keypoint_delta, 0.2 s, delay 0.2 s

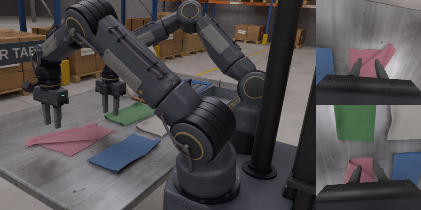R -161 407 1071, 0 100 1, 87 0 -49, 38. L -327 393 903, 0 100 1, -86 -1 50, 37. Base. Camera 491, 2 33 94, 100 -5 0

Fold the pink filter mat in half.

R488512498500501500500501500 L539523486501500498502499500 B500500500
